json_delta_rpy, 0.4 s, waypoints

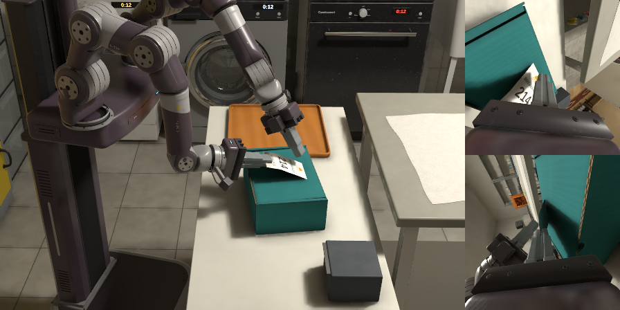R 514 -128 138, 82 53 -24, -23 -8 -97, 0. L 589 -71 145, 52 -14 -85, 82 -21 53, 0. Base. Camera 777 -1438 986, -22 82 -53, 97 26 0

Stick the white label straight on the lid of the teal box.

{"right": {"position": {"x": -6.7, "y": -2.3, "z": -28.0}, "rotation": {"roll": 0.5, "pitch": -1.4, "yaw": 0.0}}, "left": {"position": {"x": 6.1, "y": -20.3, "z": -29.5}, "rotation": {"roll": -0.1, "pitch": -0.2, "yaw": -0.1}}, "base": {"forward": -0.1, "left": -0.1, "turn_left": 0.0}}
